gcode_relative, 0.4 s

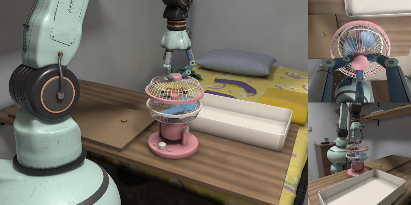R 346 -284 276, 1 0 -100, -83 -56 -1, 37, tips 0 -24 146, 25 14 146, -24 14 146. Base. Camera -675 -297 628, 91 7 -41, 8 -100 0

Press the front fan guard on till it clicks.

G91 G1 X-0.5 Y-0.4 Z-12.9 A-0.1 B0.3 C0.5 S23.0
